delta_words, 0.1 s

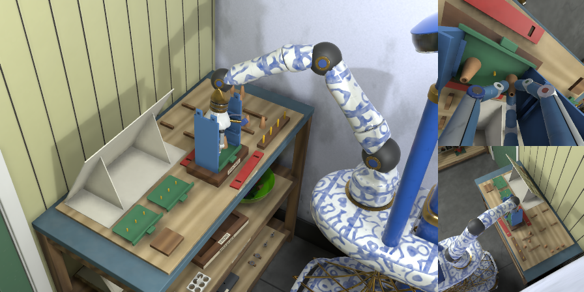R -17 1185 1314, -12 97 -21, -53 -24 -82, 12, tips 0 -13 146, 13 8 146, -11 7 147. Base. Camera 1290, 0 67 75, 100 0 0

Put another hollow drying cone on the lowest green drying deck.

R right 0 open 1t500499500i501501500m499500500
